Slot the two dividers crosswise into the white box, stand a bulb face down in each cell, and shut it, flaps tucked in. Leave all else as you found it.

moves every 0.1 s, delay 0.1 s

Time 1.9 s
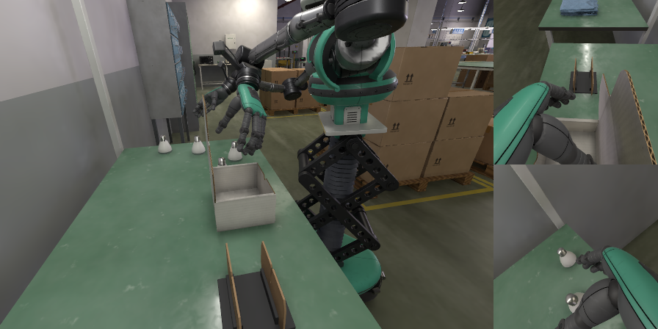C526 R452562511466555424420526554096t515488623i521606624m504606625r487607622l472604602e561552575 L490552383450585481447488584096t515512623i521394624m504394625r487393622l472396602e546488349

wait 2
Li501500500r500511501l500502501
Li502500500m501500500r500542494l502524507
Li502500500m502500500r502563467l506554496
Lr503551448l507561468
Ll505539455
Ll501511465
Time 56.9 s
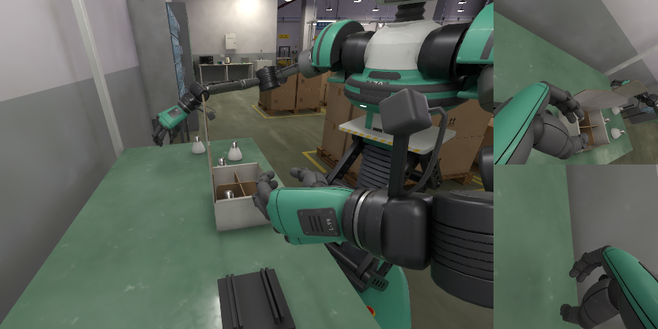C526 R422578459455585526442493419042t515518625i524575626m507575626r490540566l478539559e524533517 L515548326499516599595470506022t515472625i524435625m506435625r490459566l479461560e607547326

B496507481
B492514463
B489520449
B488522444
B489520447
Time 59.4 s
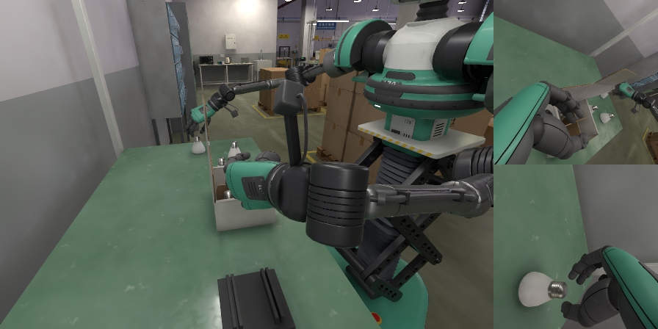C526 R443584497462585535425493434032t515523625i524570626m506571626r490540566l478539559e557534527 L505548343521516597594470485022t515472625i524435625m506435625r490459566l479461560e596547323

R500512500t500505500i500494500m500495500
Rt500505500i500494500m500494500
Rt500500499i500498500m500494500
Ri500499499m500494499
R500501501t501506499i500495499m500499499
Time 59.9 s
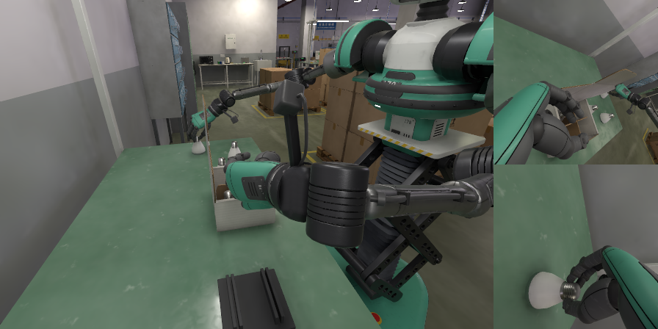C526 R443589497461585535425493434022t515527625i524564626m506563626r490540566l478539559e557536526 L505547343521516597594470485022t515472625i524435625m506435625r490459566l479461560e596547323

Rt501513497i499493498m500498498r500500498l501501498
Rt502518496i499492498m500496498r500500497
R501499500t502518495i498491497m500494497l501501497
R501491498t502516496r500500497
R502483496500499500500r500500497l500500498
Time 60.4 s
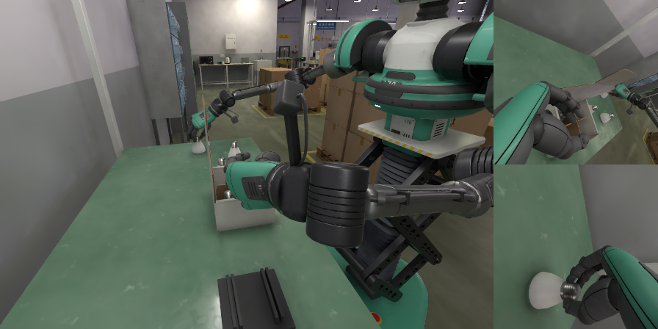C526 R443589498461585535425493434019t515528624i524563626m506563625r490540564l479540557e557536526 L505548343521516597594470485022t515472625i524435625m506435625r490459566l479461560e596547323

R508480489500497500500r500500497l500500498
R515483480501496501500
R521485471501495501500m500495498r500500497l500501498
R525484463500493501500
R527482460500493501500
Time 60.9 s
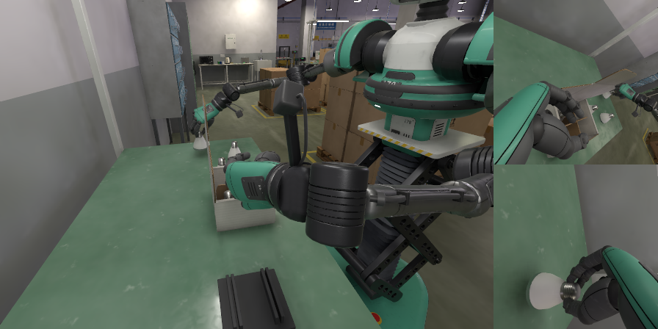C526 R449581489459585534429493430019t515528624i524562626m506562625r490540560l479540554e559532530 L505548343521516597594470485022t515472625i524435625m506435625r490459566l479461560e596547323

R528481458500493501500r500501498l500501498
R527481459500493501500
R526481458500493500500
R525480458499493500500r500501499l500500499
R524481457499494501500
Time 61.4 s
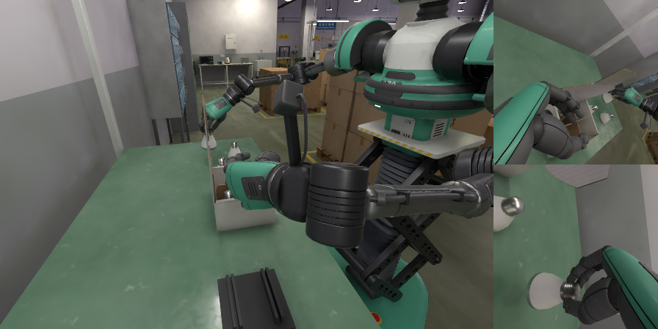C526 R463572467453584528439492421019t515528624i524562626m506562625r490541557l478542552e561531531 L505547343521516597594470485022t515472625i524435625m506435625r490459566l479461560e596547323

R523481457500494501500
R523482456500494500500r499501499
R522483456500493500500
R521485454499493500500
R520487453499494500500
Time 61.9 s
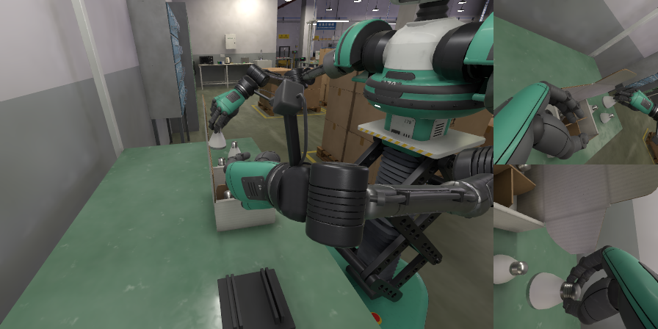C526 R475562443449583522449492414019t515528624i524562626m506562625r490542556l478542551e555537524 L505548343521516597594470485022t515472625i524435625m506435625r490459566l479461560e596547323

R518489452500494500500e481512470
R516493451500493499500
R514498451500492499500
R510504453500492498500
R506508457500493498500
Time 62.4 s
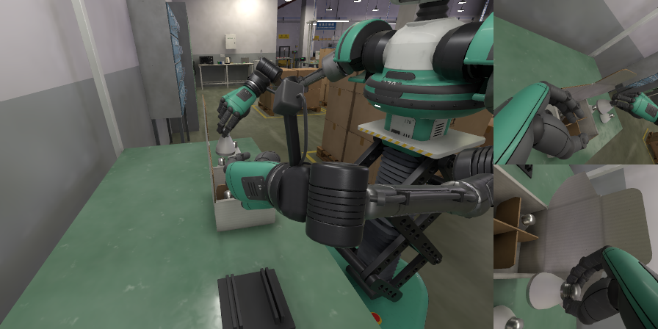C526 R485558416447584516460492409019t515528624i524562626m506562625r490542556l478542551e546544507 L505548343521516597594470485022t515472625i524435625m506435625r490459566l479461560e596547323

R503510467499495498500
R502509478499496498500
R501505489
R500501497
hold
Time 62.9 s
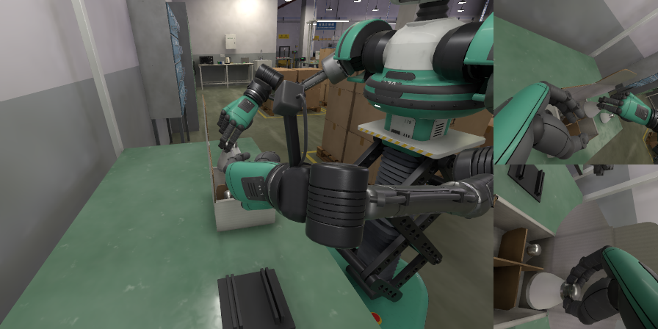C526 R486562400449585511468494405019t515528624i524562626m506562625r490542556l478542551e542547495 L505548343521516597594470485022t515472625i524435625m506435625r490459566l479461560e596547323

hold
hold
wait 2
R500499501
hold
hold
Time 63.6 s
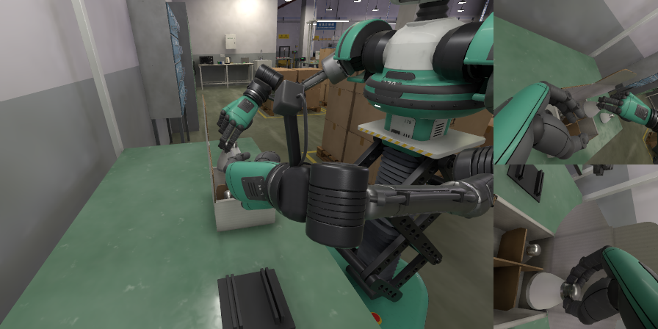C526 R486562401449585511468493405019t515528624i524562626m506562625r490542556l478542551e542547495 L505548343521516597594470485022t515472625i524435625m506435625r490459566l479461560e596547323

hold
R493504501501500498500
R487510502501500495500
R489517501
R496524501
R500531500
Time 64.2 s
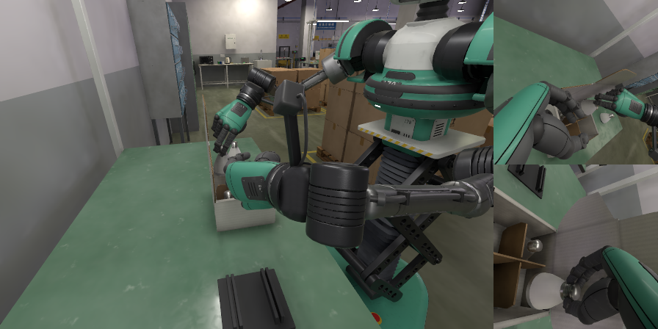C526 R482566401453587512468495405019t515528624i524562626m506562625r490542556l478542551e542547494 L505548343521516597594470485022t515472625i524435625m506435625r490459566l479461560e596547323

R501535500500500500500
R501536500
R501533500
R501526500
R501517500
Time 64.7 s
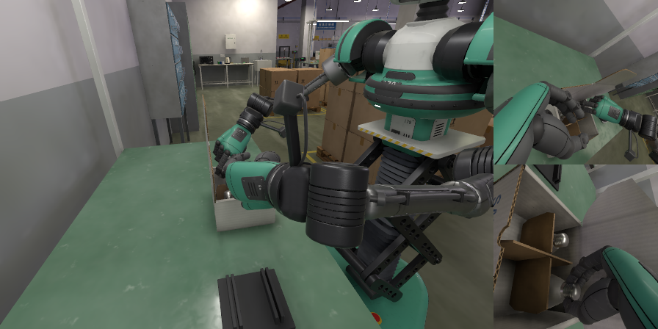C526 R482584401453588512468496405019t515528624i524562626m506562625r490542556l478542551e547553495 L505548343521516597594470485022t515472625i524435625m506435625r490459566l479461560e596547323

R500509501
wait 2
R500499500t502512497i499493498m500497499r500501500
Rt501504499i500498499m500499499r500501500
R500498500t500499500i500501500m500501500r500499500
R500495500t500499500i500501500m500501500r500499500
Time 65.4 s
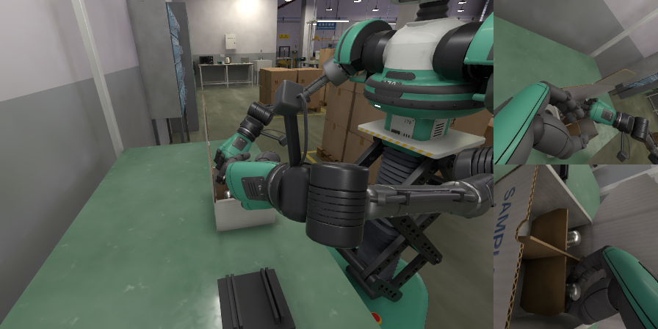C526 R482589401453588512468495405020t515528624i524563626m506563625r490543556l478542551e548554495 L505548343521516597594470485022t515472625i524435625m506435625r490459566l479461560e596547323

R500485500t500498500i500502500m500502500
R500476501t500498500i500502500m500502500
R502474504t500495500i500507500m500506500r500500501l500499501
R504478509t500492500i500511500m500510501r500498503
R506485521499500499500i500509500r500499506l501498505
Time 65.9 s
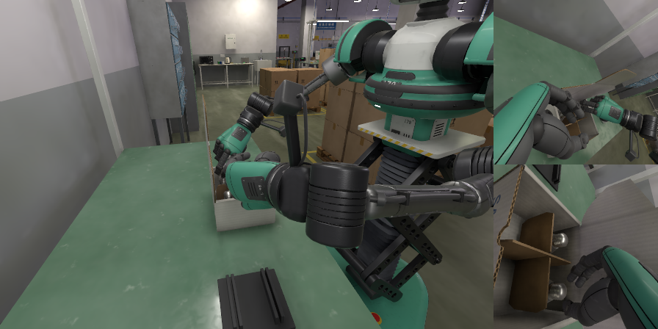C526 R482581402453588512468495405027t514524625i524567626m506566625r490542556l478541551e546552496 L505548343521516597594470485022t515472625i524435625m506435625r490459566l479461560e596547323

R508491534498500499500t501496500l501499504
R506496543497501498500m500502500r500500503
R502498548497502497500r500500502l501499503
R498503549496502497500r500500502e517477543
R495507546496501496500r500500502
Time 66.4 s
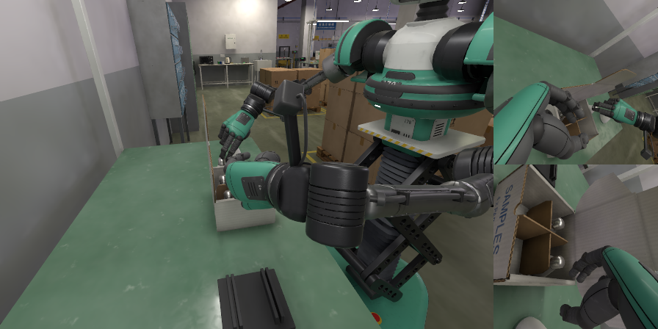C526 R485576420456589508466492406043t515518625i524576626m506575626r490540562l478539556e552546513 L505547343521516597594470485022t515472625i524435625m506435625r490459566l479461560e596547323

R496508537496501496500t500501500r500500502l500500502
R497507526497500497500r500500502
R499504513
R499501504
R500500500
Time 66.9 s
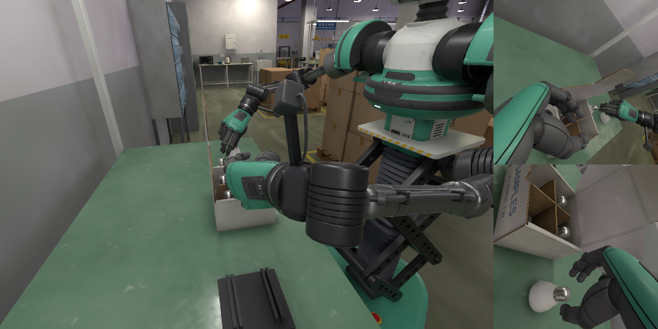C526 R484580437460592503465488407042t515518625i524576626m506575626r490540566l479539559e559537527 L505547343520516597594470485022t515472625i524435625m506435625r490459566l479461560e596548323

hold
hold
hold
R496505498t500505500i500493500m500494500
R491512496
R488517496t500505500i500493500m500494500
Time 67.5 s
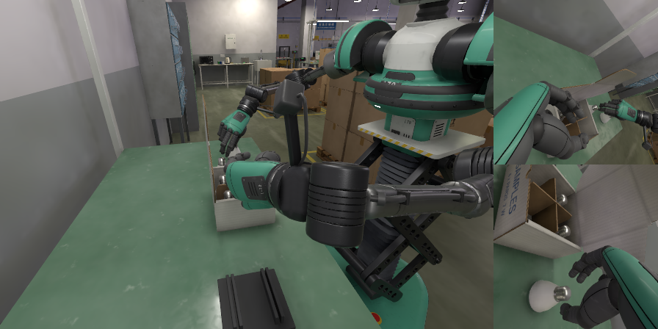C526 R483581437460592503465488407037t515521625i524572626m506572626r490540566l479539559e559537527 L505547343521516597594470485022t515472625i524435625m506435625r490459566l479461560e596548323

R487519497t500505500i500493500m500494500
R489517500t500504500i500493500m500494500
R492513502t500505500i500493500m500494500
R497507502t500505500i500493500m500494500
Rt499501499i499497499m500498499
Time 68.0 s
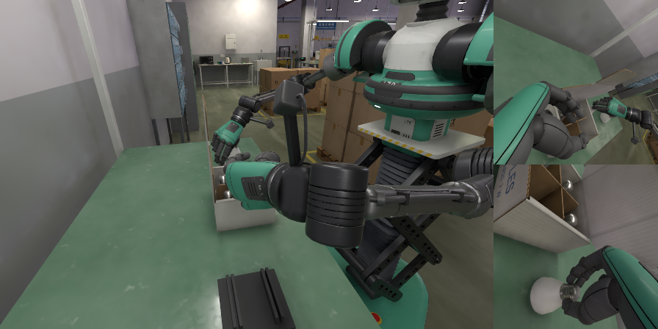C526 R477590436460592503465488407022t516527625i524562626m506564626r490540566l479539559e557542522 L505548343521516597594470485022t515472625i524435625m506435625r490459566l479461560e596548323

R500501501t500506498i499496498m500497498
Rt501512496i498494497m500495497r500500497l501501498
Rt502516496i499493498m499493498
Rm499494498r500500497l501500497
R501499500r500500497l501500497
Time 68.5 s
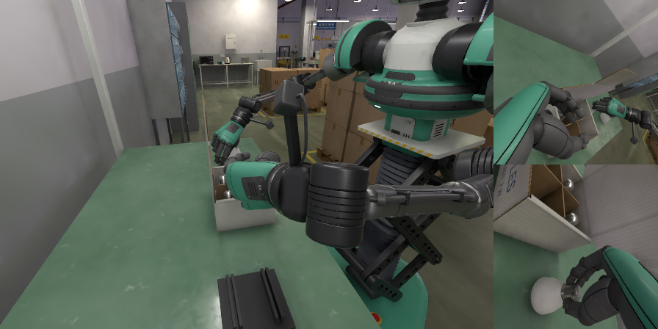C526 R477590436460592503465488407019t515528624i524561625m506563625r490540563l479540557e557542522 L505548343521516597594470485022t515472625i524435625m506435625r490459566l479461560e596548323

R506493501i498492497
R512484502m500493497r500500497l500500498
R515474498r500500497l500500498
R515467493501500501500
R514461486501499502500m500494498r500501497l500501498
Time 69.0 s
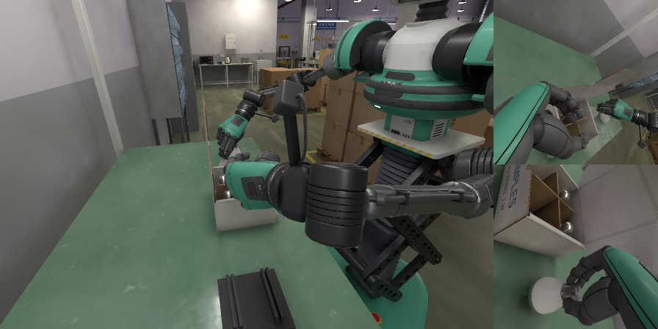C526 R482582436460592503465488407019t515528624i524561625m506563625r490540559l479539554e558540525 L505547343521516597594470485022t515472625i524435625m506435625r490459566l479461560e596548323

R513459481
R514459475501498501500
R515462471501498501500r500501499l500501499
R517470465
R519479460500499500500
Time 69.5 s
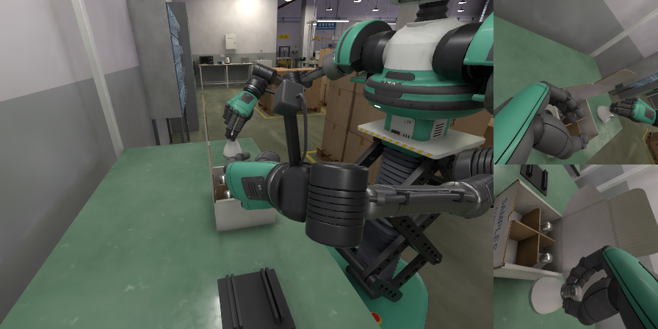C526 R490562423457590504468489406019t515528624i524561625m506563625r490541557l478541552e553539520 L505548343521516597594470485022t515472625i524435625m506435625r490459566l479461560e596548323

R519489456499498500500t501514496m500494497r499501499l500501499
R519497454499498499500
R518503454499498499500
R518506454499498499500
R517507457499498499500
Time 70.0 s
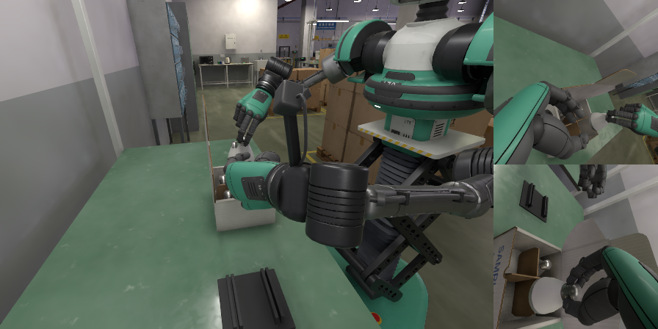C526 R500559399459591502471489405019t515528624i524561625m506563625r490542556l478542551e544546501 L505548343521516597594470485022t515472625i524435625m506435625r490459566l479461560e596548323

R515507461499498499500
R512505470499499499500
R509503479
R504501490
R501500497
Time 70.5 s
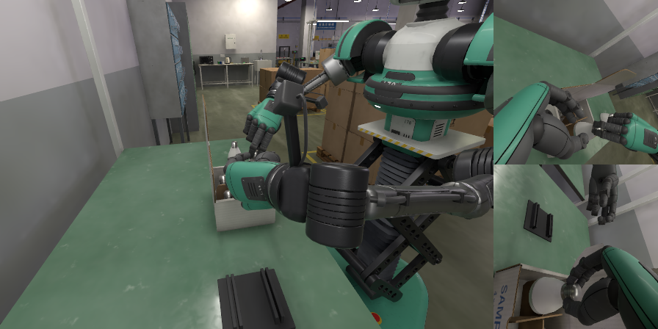C526 R506562382460592501473489404019t515528624i524561625m506563625r490542556l478542551e541550485 L505548343521516597594470485022t515472625i524435625m506435625r490459566l479461560e596548323

hold
hold
R500502502500496499500
R500505502501492498500
R500507503501491497500
